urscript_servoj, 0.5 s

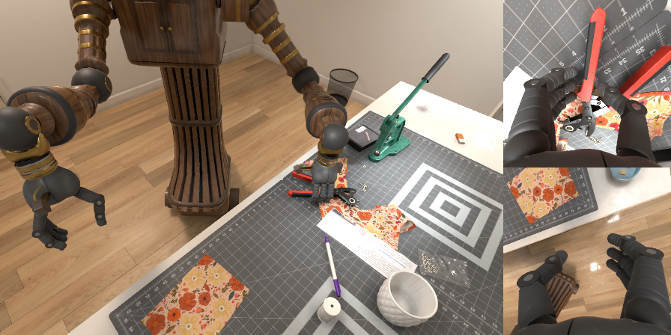R joints 54 -10 59 5 -97 69, 760 -89 207, 26 22 -94, 51 -86 -6, 62, tips 0 -41 145, 23 39 146, 0 39 146, -23 39 146. L joints 9 41 87 41 -94 1, 497 502 24, 5 -1 -100, -100 -5 -5, 31, tips 0 25 145, 23 -23 147, 0 -24 147, -23 -24 147. Torso joints 748. Camera 1069 260 740, -69 3 -73, -1 100 4
servoj([0.9479, -0.1727, 1.0263, 0.0878, -1.6877, 1.1962]) # right
rq_move(130) # right
set_thumb([0.000, -0.041, 0.145]) # right
set_index([0.023, 0.039, 0.146]) # right
set_middle([0.000, 0.039, 0.146]) # right
set_ring([-0.023, 0.039, 0.146]) # right
servoj([0.1610, 0.7174, 1.5230, 0.7196, -1.6461, 0.0209]) # left
rq_move(191) # left
set_thumb([0.000, 0.025, 0.145]) # left
set_index([0.023, -0.023, 0.147]) # left
set_middle([0.000, -0.024, 0.147]) # left
set_ring([-0.023, -0.024, 0.147]) # left
set_torso([0.748])

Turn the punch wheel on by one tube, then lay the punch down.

servoj([0.9456, -0.1730, 1.0324, 0.0874, -1.6907, 1.1962]) # right
rq_move(131) # right
set_thumb([0.000, -0.041, 0.144]) # right
servoj([0.0834, 0.8644, 1.7558, 0.8192, -1.6681, 0.1845]) # left
rq_move(152) # left
set_thumb([0.000, 0.037, 0.145]) # left
set_index([0.023, -0.035, 0.147]) # left
set_middle([0.000, -0.036, 0.147]) # left
set_ring([-0.023, -0.035, 0.147]) # left
